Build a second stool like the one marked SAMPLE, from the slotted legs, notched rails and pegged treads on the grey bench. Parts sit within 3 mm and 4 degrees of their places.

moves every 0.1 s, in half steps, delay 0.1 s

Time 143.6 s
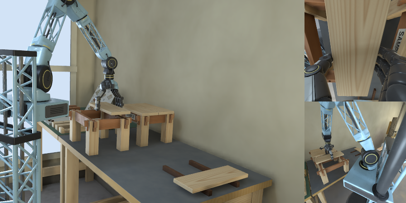C509 R434582709501600502583498555122t500425677i530570678m500570679r470570678e373426662

hold
R503502499
R503508499
R503512499499500502500
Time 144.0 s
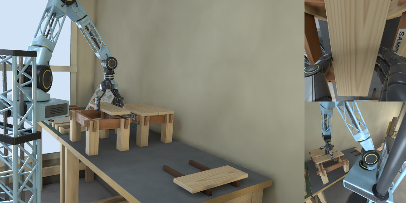C509 R434582709501600501583498555122t500425677i530570678m500570679r470570678e373426663

R500510500
R501506498
R501506498
R501506498
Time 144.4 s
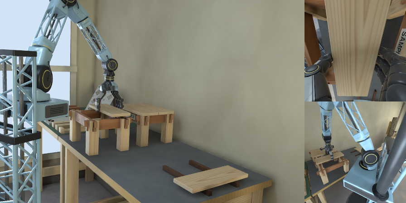C509 R434585709501600501583499555122t500425677i530570678m500570679r470570678e375427665

R500508500
hold
hold
hold
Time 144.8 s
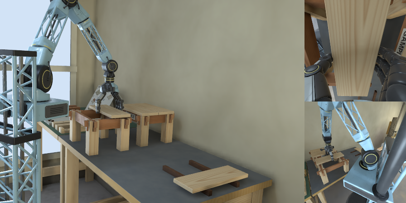C509 R434586709501600501583499555122t500425677i530570678m500570678r470570678e375428666

R500502500
R500508500
R500512500
R500508500
hold
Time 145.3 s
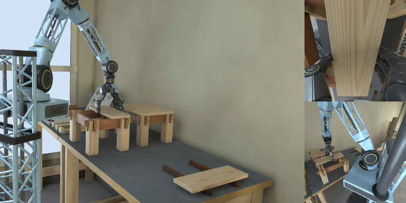C509 R434588709501600501583499555122t500425677i530570678m500570678r470570678e376429667

hold
R501502498t500523502i500487501m500488501r500487501
Rt500508501i500496500m500496500r500496500
Rt500499500i500501500m500501500r500501500
hold
Ri500501500m500501500r500501500
Rt500500501
R500500500t500498500i500503500m500503500r500503500
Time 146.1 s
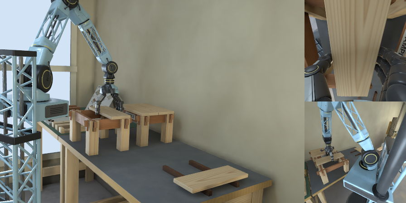C509 R435589709501600501583499555127t500422676i530572678m500572678r470572678e376429667

Rt500494500i500507500m500507500r500508500
Rt500491499i500510500m500510500r500510500
Rt500493499i500508500m500508500r500508500
Rt500497500i500505500
hold
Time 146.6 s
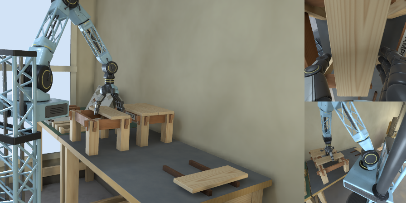C509 R435589709501600501583499555145t500414676i530583678m500583678r470583678e376429667

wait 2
R500496500
R500482500
R503468495
R522460478500498500500e492482474
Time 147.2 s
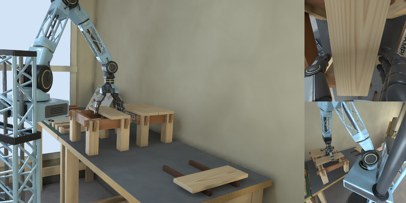C509 R435588709501600501583499555146t500414676i530584678m500583678r470583678e376428666

R547460458498494499500e504484473
R577464436495490497500
R595468416493488496500
R603474407493486496500
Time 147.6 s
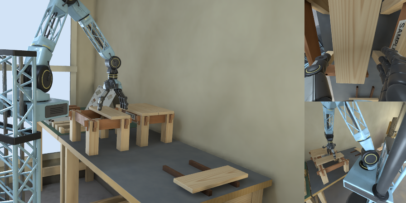C509 R443580702502600500581499558146t500414676i530584678m500583678r470583678e377425661

R604476408493484496500
R604480408493484496500
R604482408493484496500
R604486405491482495500
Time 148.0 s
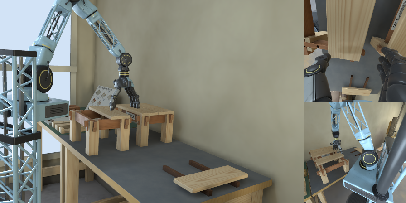C509 R463575684504600496574499567146t500414676i530584678m500583678r470583678e386424655

R604488405492482493500e547510490
R603492407492480493500
R603492407492478493500
R604498405491478495500
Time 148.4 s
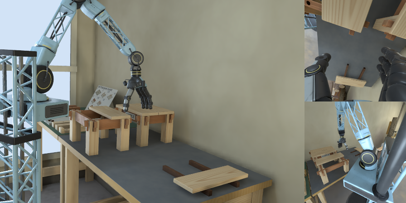C509 R484572665508599493565500576146t500414676i530584678m500583678r470583678e396425652

R602502404491476495500
R602506404493474496500
R599510405493472496500
R599514402493470496500e573526471
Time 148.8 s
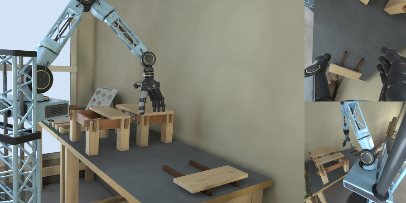C509 R505573646512599489551503586146t500414676i530584678m500583678r470583678e410429647

R598520404493466496500e574528469
R592524410495464497500e576532465
R586528411497464498500e576532457
R579532416497464501500
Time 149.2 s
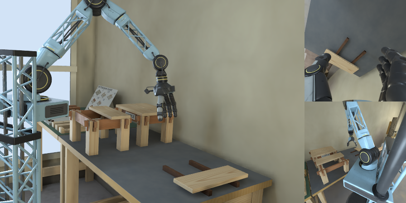C509 R527577625516598489527507596146t500414676i530584678m500583678r470583678e430436638

R574534421499464502500
R572536424498464503500
R572538424500462504500
R572542424501460505500
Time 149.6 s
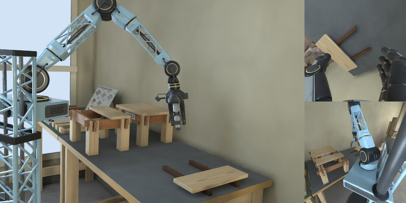C509 R540583611516598491505508599146t500414676i530584678m500583678r470583678e441442629

R575546419502458508500
R580550415503456511500
R584554415503456511500e581588413
R584558415505460512500e578600418
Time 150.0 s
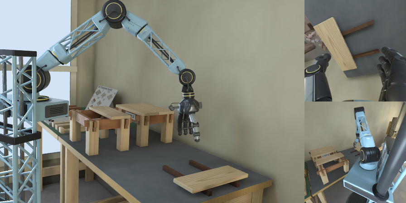C509 R556592595511599495476507597146t500414676i530584678m500583678r470583678e457454612

R578562423505464512500
R568568431504470509500e564612422
R560574440502474508500e552614415
R547576456501482505500e541606429
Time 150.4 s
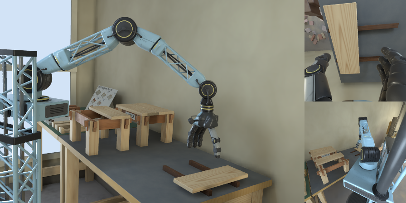C509 R571604580503600500451501587146t500414676i530584678m500583678r470583678e472476596

R533576468502488504500e532592456
R517564487
R507542495
R501520498499500497500
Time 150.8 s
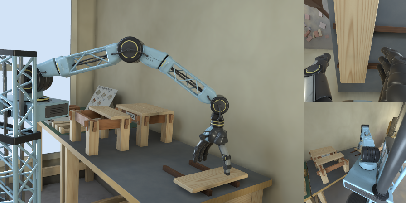C509 R579619573498600502443498582146t500414676i530584678m500583678r470583678e479495586

hold
hold
hold
hold
